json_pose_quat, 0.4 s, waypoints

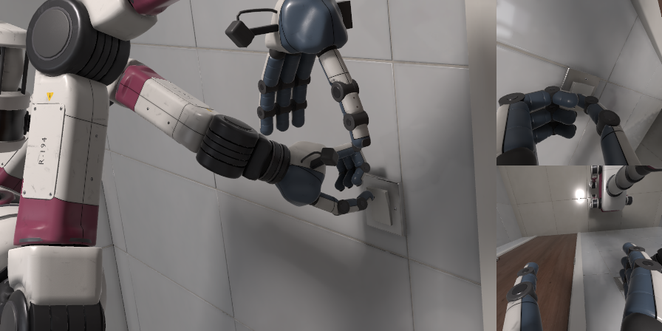R 347 -402 1495, 0 0 -100, 0 100 0, 126, tips 0 -75 145, 23 74 147, 0 74 147, -23 74 147. L 557 -200 1318, 85 -18 -50, -53 -29 -80, 0, tips 0 0 145, 23 -11 108, 0 -11 108, -23 -11 108. Camera -178 -1155 1694, 48 84 -25, 85 -52 -12
{"right": {"position": [0.347, -0.402, 1.495], "rotation": [0.000, 0.000, 1.000, -0.001], "gripper": 0.126, "thumb": [0.000, -0.075, 0.145], "index": [0.023, 0.074, 0.147], "middle": [0.000, 0.074, 0.147], "ring": [-0.023, 0.074, 0.147]}, "left": {"position": [0.557, -0.200, 1.318], "rotation": [0.231, -0.669, 0.548, -0.445], "gripper": 0.000, "thumb": [0.000, 0.000, 0.145], "index": [0.023, -0.011, 0.108], "middle": [0.000, -0.011, 0.108], "ring": [-0.023, -0.011, 0.108]}}

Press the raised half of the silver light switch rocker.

{"left": {"position": [0.568, -0.199, 1.318], "thumb": [0.000, 0.001, 0.144], "index": [0.023, -0.011, 0.109], "middle": [0.000, -0.012, 0.108], "ring": [-0.023, -0.011, 0.109]}}
